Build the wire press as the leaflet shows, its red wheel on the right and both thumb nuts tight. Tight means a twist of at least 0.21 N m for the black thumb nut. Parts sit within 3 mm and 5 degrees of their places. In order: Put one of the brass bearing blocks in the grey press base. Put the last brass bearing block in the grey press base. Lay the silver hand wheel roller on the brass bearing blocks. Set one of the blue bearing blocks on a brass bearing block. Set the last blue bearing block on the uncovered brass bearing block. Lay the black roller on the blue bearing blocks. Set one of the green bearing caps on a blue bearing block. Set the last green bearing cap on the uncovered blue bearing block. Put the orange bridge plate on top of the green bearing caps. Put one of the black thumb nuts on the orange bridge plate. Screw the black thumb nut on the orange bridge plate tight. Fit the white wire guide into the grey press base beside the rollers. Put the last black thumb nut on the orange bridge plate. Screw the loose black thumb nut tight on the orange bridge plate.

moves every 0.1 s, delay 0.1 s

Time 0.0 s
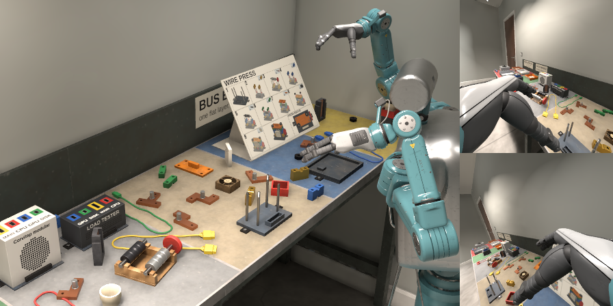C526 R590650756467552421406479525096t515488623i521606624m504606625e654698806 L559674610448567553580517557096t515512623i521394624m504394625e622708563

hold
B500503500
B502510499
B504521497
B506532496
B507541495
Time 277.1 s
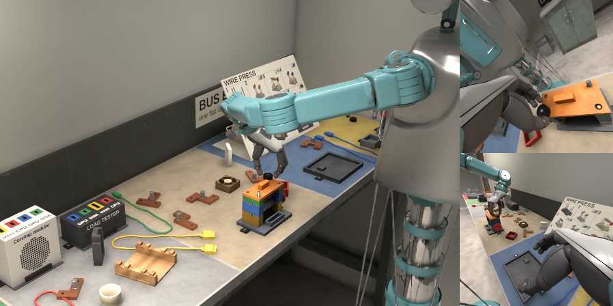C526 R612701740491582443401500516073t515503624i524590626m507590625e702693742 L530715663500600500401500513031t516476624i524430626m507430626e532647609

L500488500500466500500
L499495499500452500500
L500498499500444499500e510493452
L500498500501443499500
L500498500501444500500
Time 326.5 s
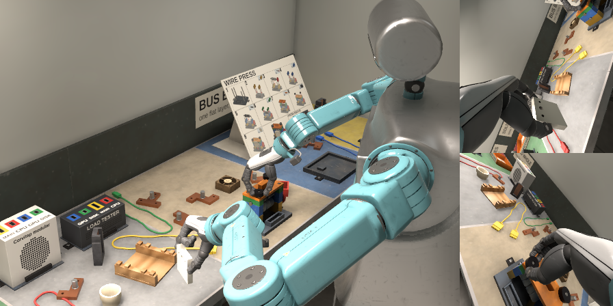C526 R522717637500600500406500535022t515529624i524565625m506566625e607657667 L476701536456590505544526414037t515489625i515418625m506455563e511653440

R499500500501550500500e464536476
R500500500501531499500
Rt501518495m500491497
R500500500500502499500
Rt500515495i499493498m500493497
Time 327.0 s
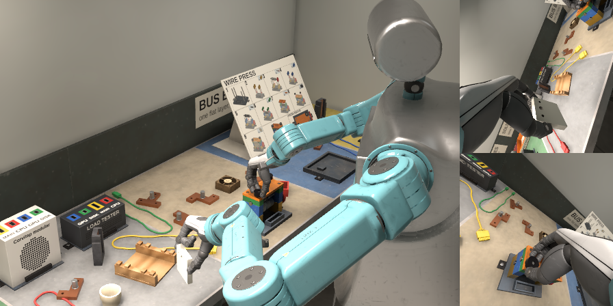C526 R522717637500600500447500585022t515529624i524565625m506566625e595671659 L476701536456590505544526414037t515489625i515418625m506455563e511653440

Rt500512497i499494499m500494498
R500500500500498500500t500506499i500497500m500497499
R500500500500495500500t501500500i499500500m500499500
R501499500500490500500t500499500i500501500m500501500
R501498500500485500500t500499500i500502500m500502500
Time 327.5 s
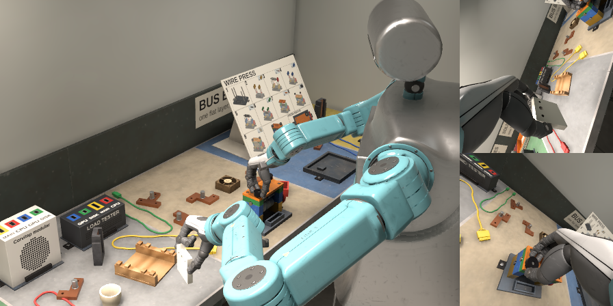C526 R522717637500600500445500584024t515527624i524565625m506566625e595671659 L476701536456590505544526414037t515489625i515418625m506455563e511653440

R500497500500473500500t499498500i500502500m500503500
R500497500500459500500t499498500i500503500m500503500
R501498500500449500500t500498500i500501500
R502498500499445500500
R501498500499448500500t500499500i500501500e516463513
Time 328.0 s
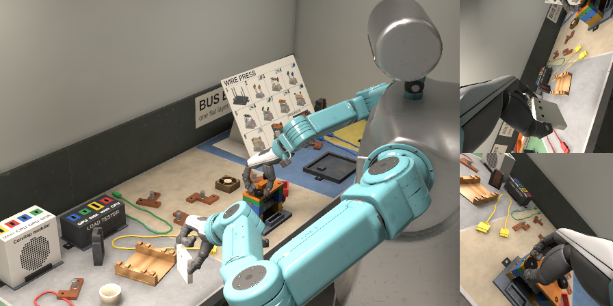C526 R522716637500600501409500541030t515525624i524569626m506570625e606659667 L476701536456590505544526414037t515489625i515418625m506455563e511653440

R500498501499454500500e505468510
R500498501499459500500e497474507
R499498502499462501500
R499499502500463501500
R500500501500463500500
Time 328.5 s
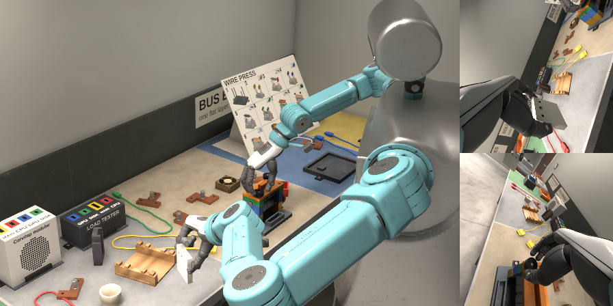C526 R523715637500600501407500462031t515524624i524570626m506570625e608644671 L476701536456590505544526414037t515489625i515418625m506455563e511653440

R500500500500459500500
R499499499499455500500
R499499499499450500500
R500500500500447500500
R500501500500446500500e454510487
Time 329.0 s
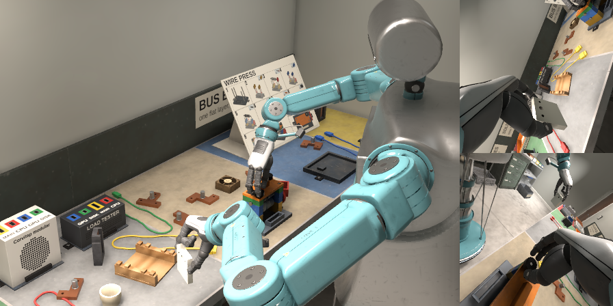C526 R522715637500600500459500409031t515524624i524570626m506570625e597649670 L476701536456590505544526414037t515489625i515418625m506455563e511653440

R499501500500445500500
R499501500501445500500
R500503500501445500500e455499480
R500502500501459500500
R500501501501480499500
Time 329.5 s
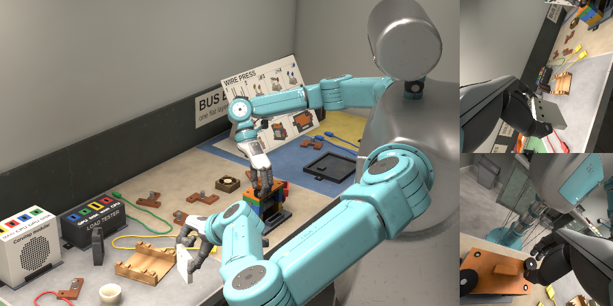C526 R522716637499600499552499415031t515524624i524570626m506570625e574653661 L476701536456590505544526414037t515489625i515418625m506455563e511653440

R501501501501494499500
R500500501501499500500
hold
R500501500501502500500t500504500i500496500m500496500
R500503500500505500500t500505500i500494500m500495500
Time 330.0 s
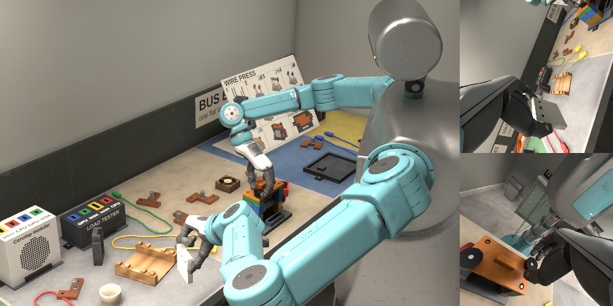C526 R522716637500600499567499425031t515524624i524570626m506570625e570652659 L476701536456590505544526414037t515489625i515418625m506455563e511653440

R500504500500509500500t500505500i500494500m500495500
R500503500500514500500t499500500i500494500m501500500
R501502500500521500500t500505499i499497499m500497499
R501502500500535500500t501513497i499495498m500494498
R500501500500547501500t503520494i498492497m499491496e539496518
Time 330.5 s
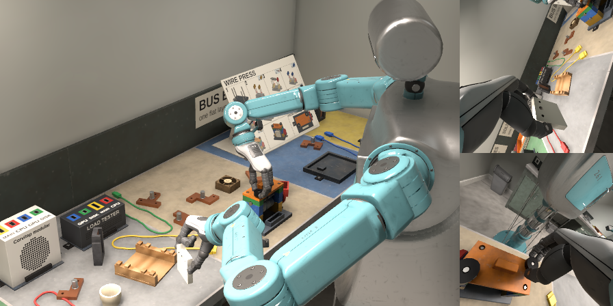C526 R522717637500600500550500413024t514526625i524564626m506567626e574653661 L476701536456590505544526414037t515489625i515418625m506455563e511653440

R500501500500553501500t503518495m500492497
R501501500500554500500t503519494i498491497m500491496
R500501500500554500500m500491497
R500501500499553500500
R501501500499547501500
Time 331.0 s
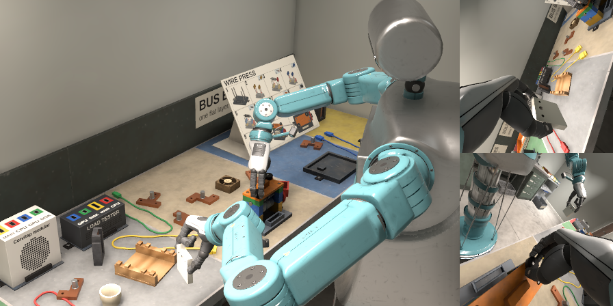C526 R522717637500600501463501407022t515529624i524564625m506566625e595649669 L476701536456590505544526414037t515489625i515418625m506455563e511653440

R501501500500541501500
R500501500500538500500
R500501500500536500500
R500501499499535500500
R500501500499536500500
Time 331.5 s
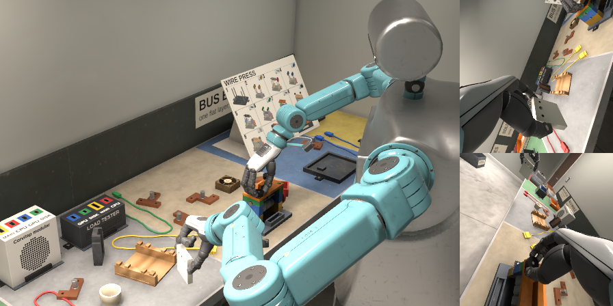C526 R522717637500600501410500457022t515529624i524565625m506566625e607645671 L476701536456590505544526414037t515489625i515418625m506455563e511653440

R500501500500540499500
R500501500500544500500
R499501500500548500500
R499501500500552500500
R499501500501554500500
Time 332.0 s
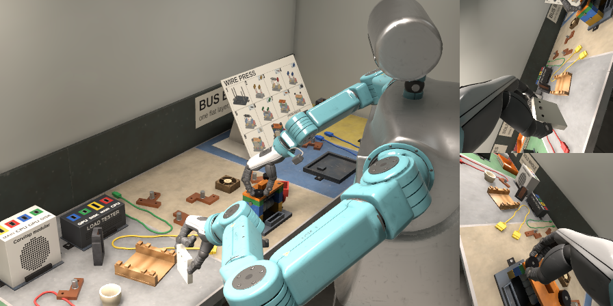C526 R522717637500600500404500528022t515529624i524565625m506566625e606652669 L476701536456590505544526414037t515489625i515418625m506455563e511653440

R499501501501554500500
R500500501501540499500
R500500500501519499500
R500501500500505499500
hold
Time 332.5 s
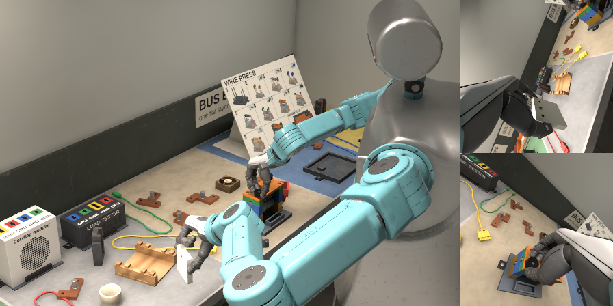C526 R522717637500600501447499585022t515529624i524564625m506566625e593666661 L476701536456590505544526414037t515489625i515418625m506455563e511653440

hold
hold
R500500500500497500500t503517495i499492498m500492497
R500500500500494500500t501508498i499496499m500496499
R501499500500488500500t499500500i500501500m500501500
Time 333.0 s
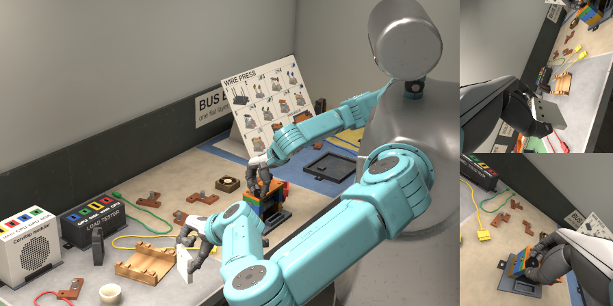C526 R522717637500600500445500584022t516529624i524565625m506566625e593666661 L476701536456590505544526414037t515489625i515418625m506455563e511653440

R500498500500481500500t499499500
R500497500500467500500t499498500i500501500m500502500
R501497500500454500500t499498500i500502500m500502500
R502497501500447500500t500498500i500503500m500503500
R501498501500446500500t500498500
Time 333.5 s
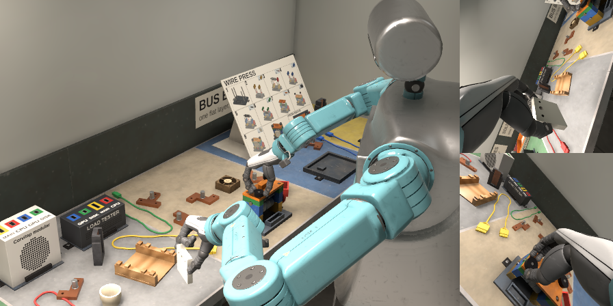C526 R522716637500600501409500542028t515526624i524568625m506569625e602657667 L476701536456590505544526414037t515489625i515418625m506455563e511653440

R500498501499451500500e513471509
R500498500499457500500e502474507
R500498501499461500500
R499498502500464500500i500501500
R499500502500465500500e489495501
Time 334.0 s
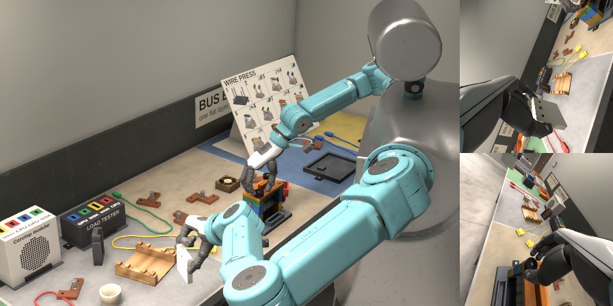C526 R523715637501600501407501464031t515524624i524569625m506571626e608644671 L476701536456590505544526414037t515489625i515418625m506455563e511653440

R500500501500463500500
R500499500499459500500
R500500498499454500500
R499499499499450501500
R499500500500447500500
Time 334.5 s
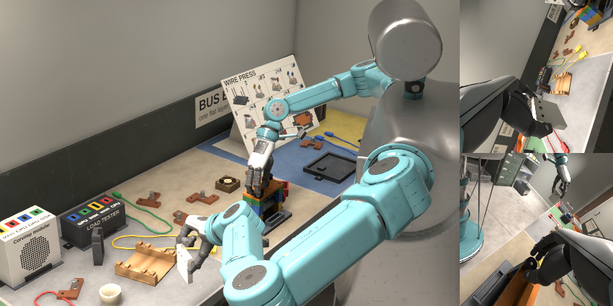C526 R523715637500600500454500411032t515524624i524570625m506571626e599645671 L476701536456590505544526414037t515489625i515418625m506455563e511653440

R499500500500445500500
R499501500500445500500e452507483
R500502500500445500500 Lt502481497
R500503500501447500500e457498480
R500502500501463500500
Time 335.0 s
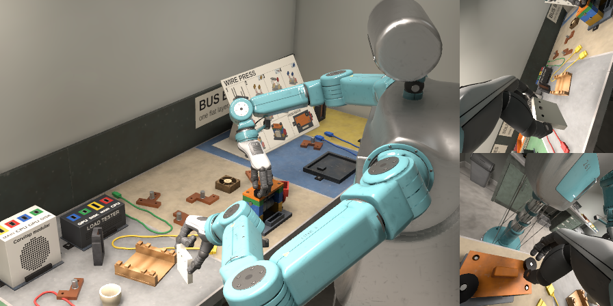C526 R522716637499600498547499412032t515524624i524570625m506571626e577650664 L476701536456590505544526414037t515489624i515418625m506455563e511653440

R500501501502483500500
R501501501
hold
hold
R500502500500505500500t500505500i500496500m500495500
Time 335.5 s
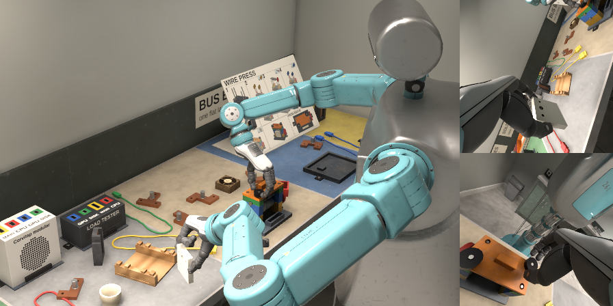C526 R522716637500600500567500425032t515524624i524570625m506571626e570649660 L476701536456590505544526414037t516489624i515418625m506455563e511653440

R500504500500510500500i500495500
R500504500500515500500t500505500i500495500m500495500
R500502500500520500500t500499500i500495500m500499500
R501501500500532500500t501504499i499499500m500498499 Lt500482497
R501501500500545500500t502512497i499496499m500494498e538495518
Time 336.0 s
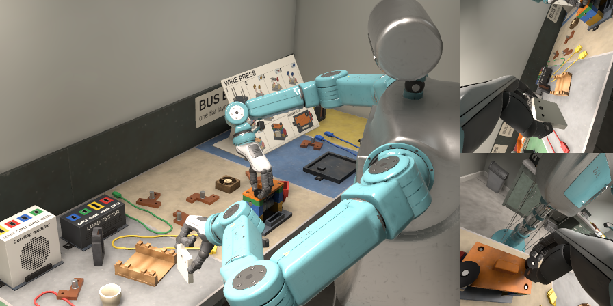C526 R522717637500600500546500411025t514526625i525565626m506567626e573650662 L476701536456590505544526414037t516489624i515418625m506455563e511653440

R501501501500553500500t502520494i498493497m500491496
R501501500499554500500t502520494i499491497m500491496
R501500500499554500500m500490496
R500500500500553501500
R500500500500547501500
